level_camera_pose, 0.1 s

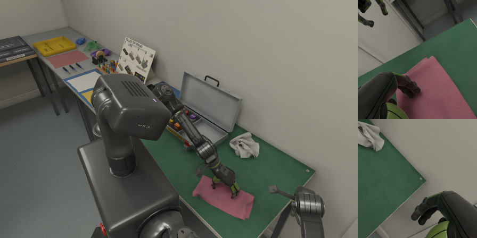R 409 802 483, 5 100 7, 55 -8 83, 41, tips 15 19 124, 24 74 125, 6 75 125, -10 40 66, -21 39 59. L 178 909 630, 1 100 0, -87 1 49, 75, tips 15 -2 124, 24 -92 126, 6 -92 125, -10 -40 66, -22 -39 60. Base. Camera 937, -1 62 79, 100 2 0
R602701371505600507555492583041t500500500i500500500m500500500r500500500l500500500 L544727407501600500413501549075t500500500i500500500m500500500r500500500l500500500 B500500500

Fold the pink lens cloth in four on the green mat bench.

Ri500501500l501500499 L544729408501600500413501549075
